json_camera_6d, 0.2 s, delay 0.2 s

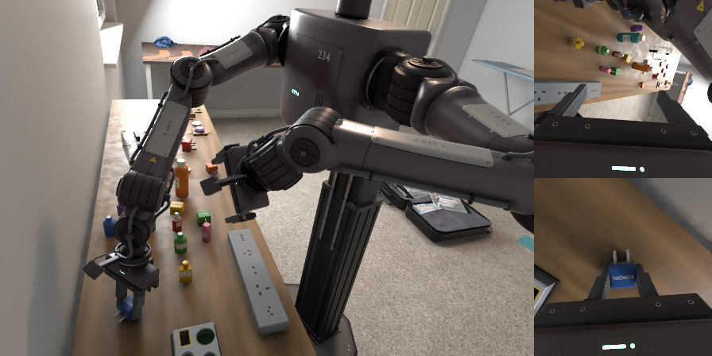R -303 283 742, -20 91 35, -86 -34 38, 37. L -84 23 677, -48 22 85, -24 -96 11, 110. Base. Camera 1480, 11 -85 -52
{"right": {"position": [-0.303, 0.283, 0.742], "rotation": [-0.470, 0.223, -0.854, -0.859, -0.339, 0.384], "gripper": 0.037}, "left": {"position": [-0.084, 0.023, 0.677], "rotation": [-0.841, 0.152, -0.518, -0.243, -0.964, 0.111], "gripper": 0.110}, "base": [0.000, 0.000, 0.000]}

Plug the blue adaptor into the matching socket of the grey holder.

{"right": {"position": [-0.297, 0.242, 0.718], "rotation": [-0.493, 0.214, -0.843, -0.846, -0.344, 0.407], "gripper": 0.000}, "left": {"position": [-0.087, 0.025, 0.683], "rotation": [-0.841, 0.153, -0.519, -0.244, -0.963, 0.111], "gripper": 0.070}, "base": [0.000, 0.000, 0.000]}
